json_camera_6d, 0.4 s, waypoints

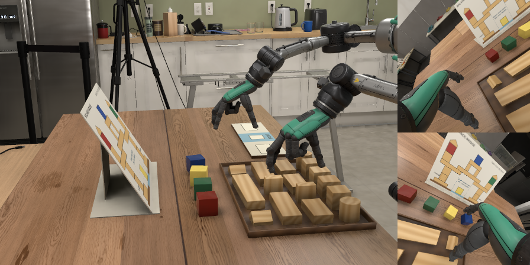R 110 -23 1509, 3 96 26, -99 0 11, 96, tips 15 -12 123, 23 106 124, 6 106 125, -10 40 66, -21 39 60. L 224 74 1156, 3 96 28, 99 -6 9, 96, tips 15 12 123, 23 -106 124, 6 -106 125, -10 -41 66, -21 -39 60. Base. Camera 580, -2 -96 -28
{"right": {"position": [0.110, -0.023, 1.509], "rotation": [-0.104, 0.266, -0.958, -0.994, 0.004, 0.109], "gripper": 0.096, "thumb": [0.015, -0.012, 0.123], "index": [0.023, 0.106, 0.124], "middle": [0.006, 0.106, 0.125], "ring": [-0.010, 0.040, 0.066], "little": [-0.021, 0.039, 0.060]}, "left": {"position": [0.224, 0.074, 1.156], "rotation": [-0.102, -0.277, 0.955, 0.994, -0.055, 0.090], "gripper": 0.096, "thumb": [0.015, 0.012, 0.123], "index": [0.023, -0.106, 0.124], "middle": [0.006, -0.106, 0.125], "ring": [-0.010, -0.041, 0.066], "little": [-0.021, -0.039, 0.060]}, "base": [0.000, 0.000, 0.000]}

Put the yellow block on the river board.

{"right": {"position": [0.100, -0.015, 1.509], "rotation": [-0.104, 0.266, -0.958, -0.994, -0.002, 0.107], "gripper": 0.096, "thumb": [0.015, -0.008, 0.124], "index": [0.023, 0.098, 0.125], "middle": [0.006, 0.101, 0.125], "ring": [-0.010, 0.040, 0.066], "little": [-0.020, 0.038, 0.060]}, "left": {"position": [0.225, 0.073, 1.156], "rotation": [-0.102, -0.277, 0.955, 0.994, -0.055, 0.090], "gripper": 0.096, "thumb": [0.015, 0.012, 0.123], "index": [0.023, -0.106, 0.124], "middle": [0.005, -0.106, 0.125], "ring": [-0.010, -0.041, 0.066], "little": [-0.020, -0.038, 0.060]}, "base": [0.000, 0.000, 0.000]}
